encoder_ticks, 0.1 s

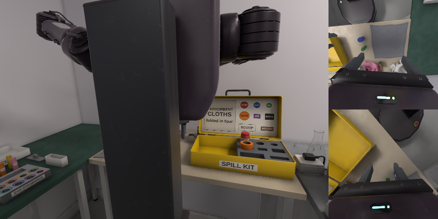R joints 90 6 -109 103 -71 -5 141, 354 33 131, 0 0 -100, -71 71 0, 60. L joints 143 59 -139 117 -78 21 124, 419 312 311, 0 0 -100, 26 97 0, 110. Torso joints 816. Base. Camera -410 -133 450, 94 27 -22, 27 -96 -5
3070,2117,805,3218,1238,1994,3652,60,3680,2723,461,3382,1160,2287,3459,110,816,0,0,2048

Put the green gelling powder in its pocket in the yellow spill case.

3069,2114,805,3212,1237,1996,3650,60,3678,2724,459,3378,1161,2287,3454,110,816,3,4,2048
